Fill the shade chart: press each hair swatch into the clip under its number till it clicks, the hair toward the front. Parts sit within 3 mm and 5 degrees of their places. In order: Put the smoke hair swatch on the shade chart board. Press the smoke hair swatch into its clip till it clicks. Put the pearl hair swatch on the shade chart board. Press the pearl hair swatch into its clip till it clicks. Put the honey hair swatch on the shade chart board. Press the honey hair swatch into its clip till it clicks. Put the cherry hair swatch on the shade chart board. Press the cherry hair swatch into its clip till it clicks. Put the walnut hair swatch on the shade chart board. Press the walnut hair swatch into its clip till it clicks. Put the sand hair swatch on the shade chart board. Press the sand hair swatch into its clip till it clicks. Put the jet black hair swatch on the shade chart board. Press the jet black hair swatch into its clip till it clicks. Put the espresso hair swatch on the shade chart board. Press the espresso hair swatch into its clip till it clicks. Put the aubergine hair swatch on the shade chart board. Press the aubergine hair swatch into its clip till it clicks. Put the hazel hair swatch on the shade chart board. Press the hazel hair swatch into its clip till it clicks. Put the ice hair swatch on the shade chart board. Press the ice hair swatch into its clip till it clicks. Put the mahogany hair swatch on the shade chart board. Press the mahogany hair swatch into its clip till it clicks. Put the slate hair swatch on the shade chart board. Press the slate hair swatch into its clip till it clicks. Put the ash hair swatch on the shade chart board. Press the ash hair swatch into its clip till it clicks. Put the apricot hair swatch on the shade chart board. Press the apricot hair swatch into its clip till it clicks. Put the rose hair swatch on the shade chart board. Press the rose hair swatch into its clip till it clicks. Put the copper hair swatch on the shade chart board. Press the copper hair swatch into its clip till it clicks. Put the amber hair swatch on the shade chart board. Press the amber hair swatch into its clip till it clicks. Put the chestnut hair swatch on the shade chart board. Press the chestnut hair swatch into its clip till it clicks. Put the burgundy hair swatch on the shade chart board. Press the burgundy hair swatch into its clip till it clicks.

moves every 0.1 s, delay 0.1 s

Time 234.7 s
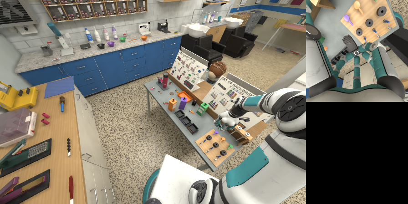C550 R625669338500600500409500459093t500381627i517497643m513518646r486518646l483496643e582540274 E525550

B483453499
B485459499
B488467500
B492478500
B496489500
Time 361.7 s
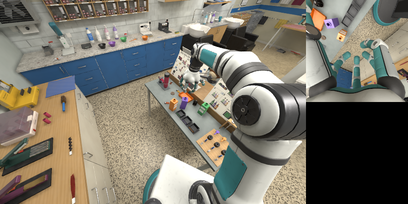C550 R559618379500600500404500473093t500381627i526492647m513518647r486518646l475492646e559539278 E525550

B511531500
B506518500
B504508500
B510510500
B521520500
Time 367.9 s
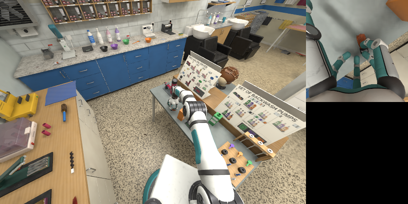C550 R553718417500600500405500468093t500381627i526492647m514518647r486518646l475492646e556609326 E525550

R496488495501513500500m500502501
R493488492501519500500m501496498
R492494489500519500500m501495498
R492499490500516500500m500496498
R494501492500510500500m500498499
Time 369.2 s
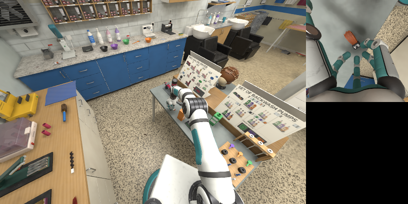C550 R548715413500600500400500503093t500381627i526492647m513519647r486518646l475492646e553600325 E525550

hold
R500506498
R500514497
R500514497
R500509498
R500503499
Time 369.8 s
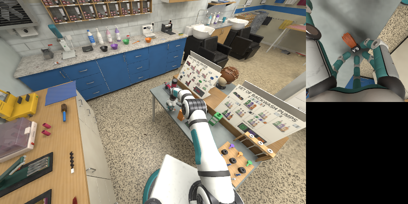C550 R548720412500600500400500503093t500381627i526492647m513519647r486518646l475492646e553603325 E525550

hold
hold
R501499498500501500500
hold
hold
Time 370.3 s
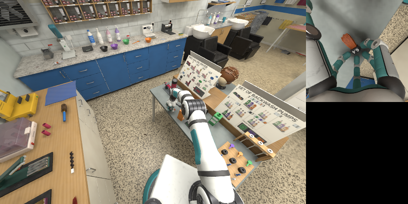C550 R548721412500600500400500504093t500381627i526492647m513519647r486518646l475492646e553604325 E525550

R500499499i493502500l507502500
Ri491503499l509503498
Ri486504493l514504493
Ri486504493l514504493
Ri486504492l513504492
Ri486503492l514502492
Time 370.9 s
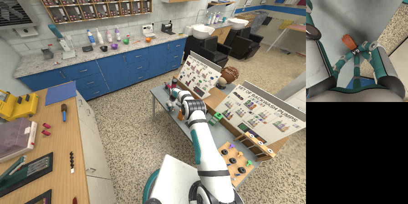C550 R548721412500600500400500504093t500381627i518495645m513519647r486518646l482496644e553604325 E525550

Ri486502492
hold
hold
R501495498i487501493
R501490498
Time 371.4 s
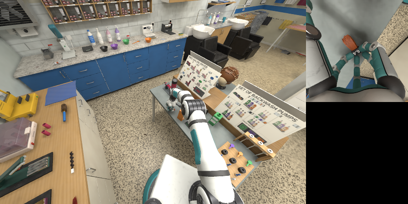C550 R548721412500600500400500504093t500381627i518497644m513519647r486518646l483497643e553604325 E525550

R501486499
R501482499500499500500
R502472497500498500500
R504462494500497500500
R508454491500496500500
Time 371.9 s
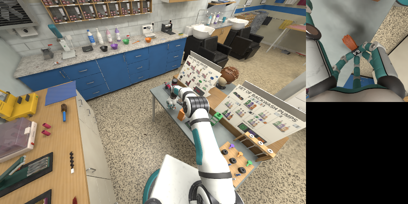C550 R548710412500600500400500502093t500381627i518497644m513519647r486518646l483497643e553597324 E525550

R511451488500496500500
R515452484500495500500
R518455480500494500500
R523459476499494500500
R526463473499494500500
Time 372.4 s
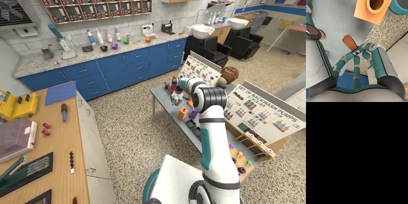C550 R556686404500600501400500492093t500381627i518497644m513519647r486518646l483497643e557575316 E525550

R529468469499493500500
R531473467500493500500
R533478465500493500500
R534482464499493500500
R535486464499493500500
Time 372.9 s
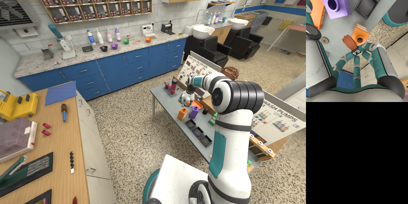C550 R573671388500600501402500479093t500381627i518497644m513519647r486518646l483497643e564556302 E525550

R536489463499493500500
R536491462499493500500
R536493462500493500500
R536496462500494500500
R537499462499494499500
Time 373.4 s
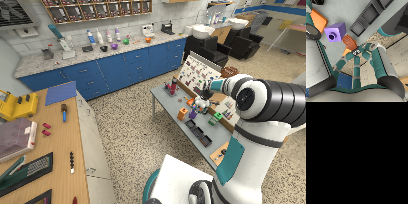C550 R592667368499600500406500467093t500381627i518497644m513519647r486518646l483497643e570546288 E525550

R537500462499494499500
R536501462500495500500
R535503462500496500500
R534504464500496500500
R530503469500497499500
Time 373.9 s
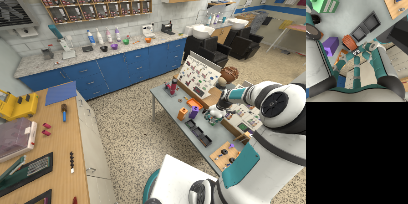C550 R612668348499600500409499458093t500381627i518497644m513519647r486518646l483497643e576541278 E525550

R523503475
R513502485
hold
hold
hold
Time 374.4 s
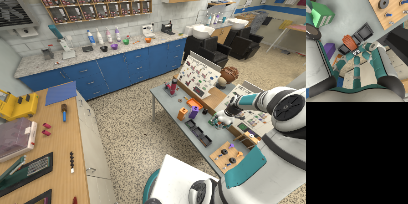C550 R620669340500600500410500456093t500381627i518497644m513519647r486518646l483497643e580540274 E525550

hold
hold
B499498500
B496491500
B491481500
B487471500
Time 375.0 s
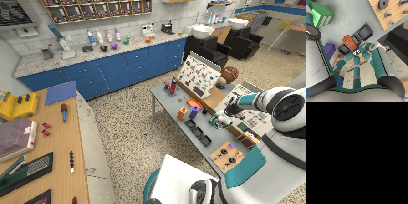C550 R620669340501600500410500456093t500381627i518497644m513519647r486518646l483497643e580540273 E525550

B483463500
B480456499
B477451499
B476448500
R500499499 B475448500
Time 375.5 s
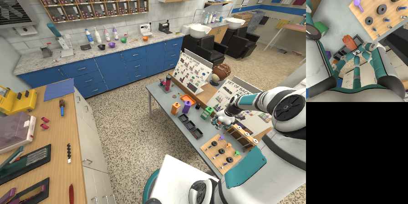C550 R620669340500600500410500456093t500381627i518497644m513519647r486518646l483497643e580540274 E525550

B476449499
B477451499
B480455500
B483462500
B486471500
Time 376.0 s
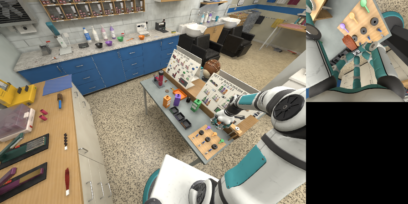C550 R620669341500600500410500456093t500381627i518497644m513519647r486518646l483497643e579540275 E525550

B490480500
B495489500
B500493500
B503486500
B506472500
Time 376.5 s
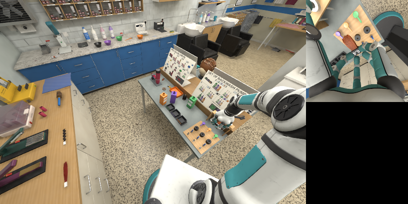C550 R620669341500600500410500456093t500381627i518497644m513519647r486518646l483497643e580540275 E525550

B508458500
R505499497500500501500 B509448500
R502499498 B510443500
B511442500
B511444500
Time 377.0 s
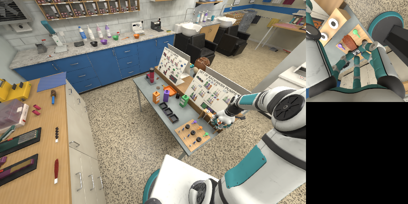C550 R620669340500600500410500456093t500381627i518497644m513519647r486518646l483497643e580540274 E525550

B510450500
B508459500
B505472500
B502486500
B504493500
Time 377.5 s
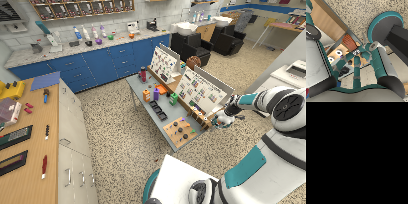C550 R619669340500600500410500456093t500381627i518497644m513519647r486518646l483497643e578540275 E525550

B511489500
B520478501
B528466501
B535458500
B538455500
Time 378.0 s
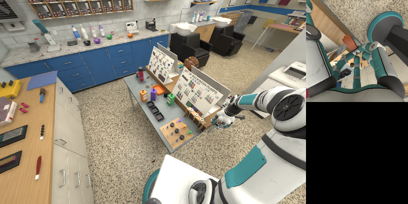C550 R621669340500600500410500456093t500381627i518497644m513519647r486518646l483497643e582540274 E525550

B539455500
B536457500
B532463500
B525471500
B516481500
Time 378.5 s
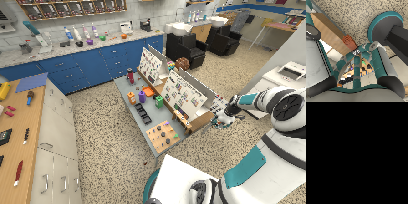C550 R619669340500600500410500456093t500381627i518497644m513519647r486518646l483497643e578540274 E525550

B507492500
B506497500
B513494500
B523488500
B532483500
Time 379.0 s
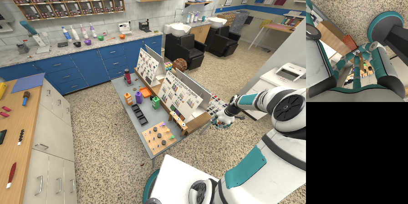C550 R620668341500600500410500456093t500381627i518497644m513519647r486518646l483497643e581540275 E525550

B540480500
B545478499
B547476499
B547476500
B545477500
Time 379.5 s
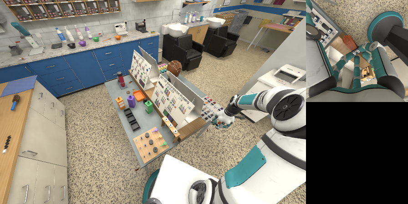C550 R620669340500600500410500456093t500381627i518497644m513519647r486518646l483497643e580540274 E525550

B541479499
B535482499
B528486500
B519491500
B509496500
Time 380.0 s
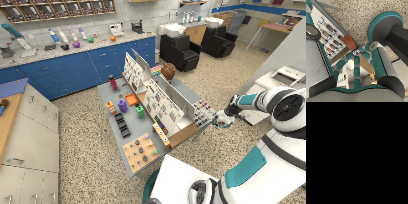C550 R619669340500600500410500456093t500381627i518497644m513519647r486518646l483497643e579540273 E525550

hold
hold
hold
hold
hold
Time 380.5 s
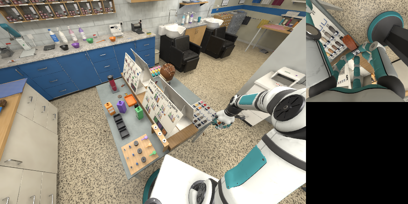C550 R620669340500600500410500456093t500381627i518497644m513519647r486518646l483497643e580540274 E525550

hold
hold
R501500502
R502502507
R503504510
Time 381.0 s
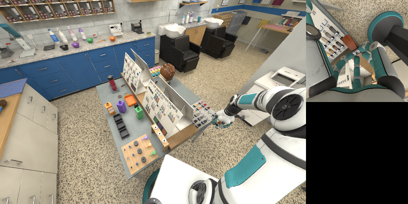C550 R620669342500600500410500456093t500381627i518497644m513519647r486518646l483497643e580540275 E525550

R504505513
R506508522
R509513532500499500500
R511518539500498500500
R512521543501498500500
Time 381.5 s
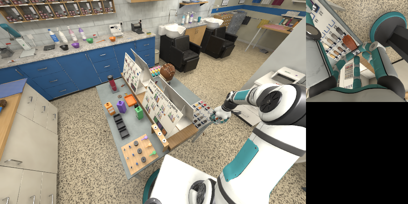C550 R623675354500600499411499455093t500381627i518497644m513519647r486518646l483497643e584547284 E525550

R512523543501498500500
R512525542501498500500
R511528541501498499500
R510531539501498499500
R510536535501498500500
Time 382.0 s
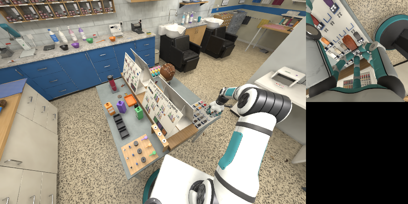C550 R629689378500600499412499452093t500381627i518497644m513519647r486518646l483497643e591566302 E525550

R509539530501498500500
R507540523
R504537515502499499500
R502529508
R501520503
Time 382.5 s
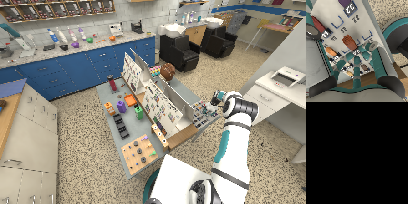C550 R632710391500600499414500449093t500381627i518497644m513519647r486518646l483497643e595590313 E525550

R501511500
R501505499
hold
hold
hold
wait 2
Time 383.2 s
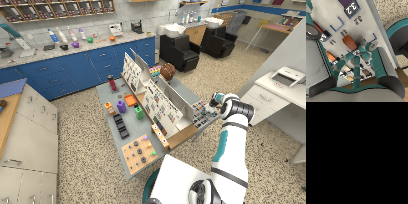C550 R633715392500600500414500449093t500381627i518497644m513519647r486518646l483497643e595595315 E525550

R500505498500499500500
R500509498
R500508498
R500504499
hold
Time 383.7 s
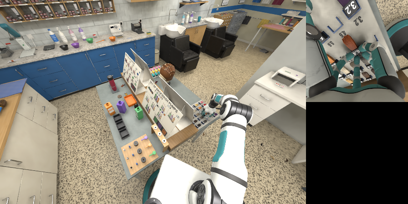C550 R633718391500600500414500449093t500381627i518497644m513519647r486518646l483497643e596597315 E525550

hold
hold
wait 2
Ri506498499l494498499
hold
Ri506498499l494498499
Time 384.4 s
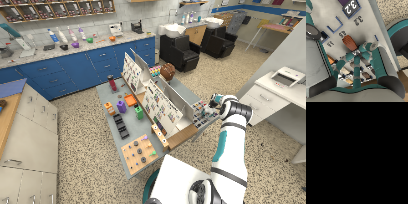C550 R633718392500600500414500449093t500381627i519497643m513519647r486518646l481497642e596598316 E525550

Ri507497500l494497499
Ri505497502l494496502
Ri502497503l498497503
Ri499499502l502499502
Ri498499502l502500502
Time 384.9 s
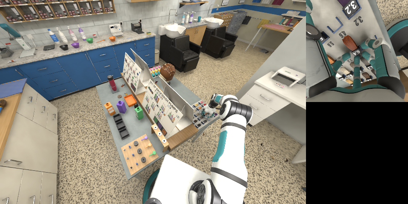C550 R633718392500600500414500449093t500381627i527492645m513519647r486518646l473492644e596598315 E525550

Rl501500502
hold
hold
R499492498
R500484499
R503483503
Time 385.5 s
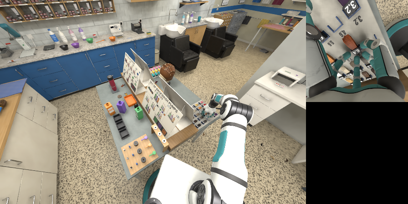C550 R633716391500600500414500449093t500381627i525492647m513519647r486518646l475492646e595597315 E525550

R506489508
R508496512
R507502512
R503506506
R500508500
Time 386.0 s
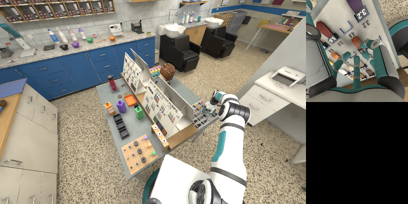C550 R636713397500600500414500449093t500381627i525492647m513519647r486518646l475492646e596600316 E525550

R498508496
R497507496
R497508497m501501502
R498509497m502504503
R499509498m502505504
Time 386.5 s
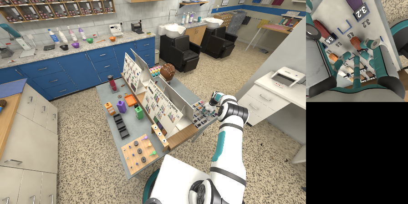C550 R635716396500600500414500448090t500381627i525492647m512514644r486518646l475492646e596602317 E525550

Rm501507504
Rm501509505
Rm501511505
R500507499m501512505
R501501500m501513505
R501492500
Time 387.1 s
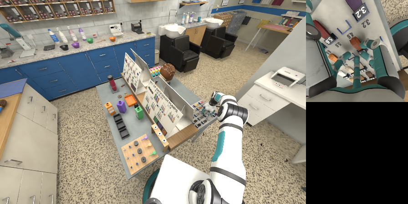C550 R635716397500600500414500448091t500381627i525492647m511515643r486518646l475492646e596603317 E525550

R500476499500503500500m501512504
R500460496501506500500m503505503
R500451491501510500500m502496500
R499450487500513500500m501492499
R498452482500515500500
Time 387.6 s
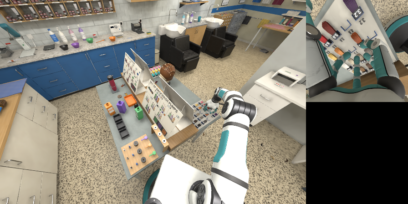C550 R635702395500600500410500456098t500381627i525492647m514526649r486518646l475492646e595590313 E525550

R498455477500517501500m499495498
R498459470499519501500
R498463465499519500500
R497468461499519500500
R496472457499519501500
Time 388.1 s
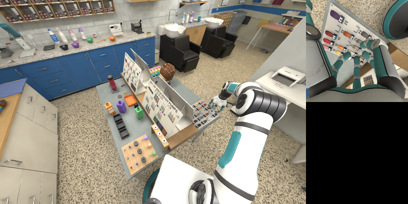C550 R634679382500600500401501487093t500381627i525492647m513518646r486518646l475492646e592567302 E525550

R496477455500518501500
R496481453500517500500
R496485453499514500500
R496488455499512500500
R497492462499508500500
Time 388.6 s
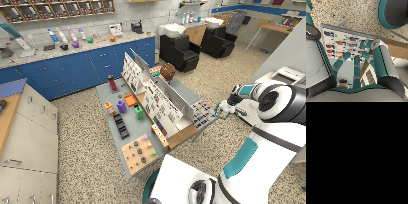C550 R632667358500600501402500519093t500381627i525492647m513518646r486518646l475492646e587548285 E525550

R497495471499504501500
R499498484
R500499494
hold
hold
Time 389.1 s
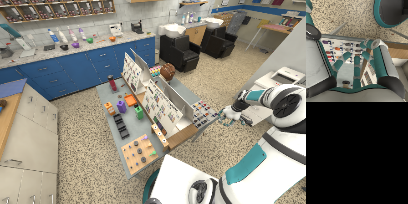C550 R631665346500600500404500527093t500381627i525492647m513518646r486518646l475492646e584543277 E525550

B499500500
B493503500
B482509500
B470516500
B459521500
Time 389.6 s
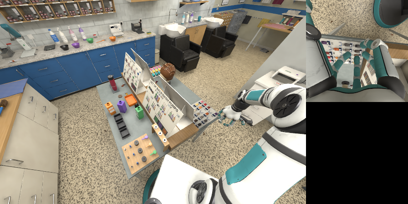C550 R630665345499600500404499527093t500381627i525492647m513518646r486518646l475492646e582543276 E525550

B451524501
B446526501
B445527500
B448527500
B453524501
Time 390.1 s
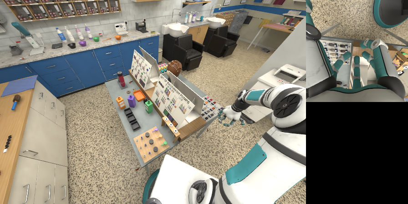C550 R631665345500600500404500527093t500381627i525492647m513518646r486518646l475492646e584543277 E525550

B461519501
B471514500
B484508500
B494504500
B494507500
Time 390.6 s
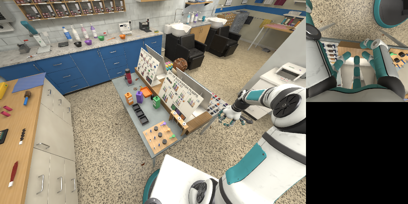C550 R631664346500600500404500527093t500381627i525492647m513518646r486518646l475492646e585543278 E525550

B488516500
B480525500
B473531501
B468536501
B467539500
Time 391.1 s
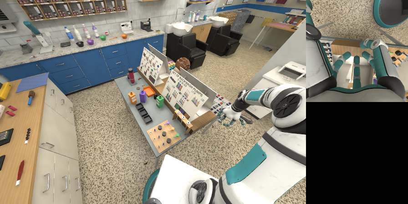C550 R630665345499600500404500527093t500381627i525492647m513518646r486518646l475492646e583543276 E525550

B467540500
B468539501
B470536501
B474530500
B480523500
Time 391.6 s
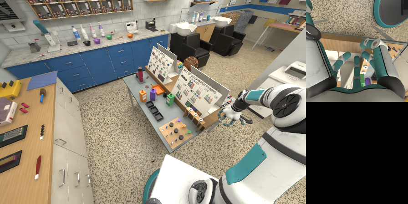C550 R631665346500600500404500527093t500381627i525492647m513518646r486518646l475492646e585543277 E525550

B488514500
B495507500
B498507500
B498516500
B495528500
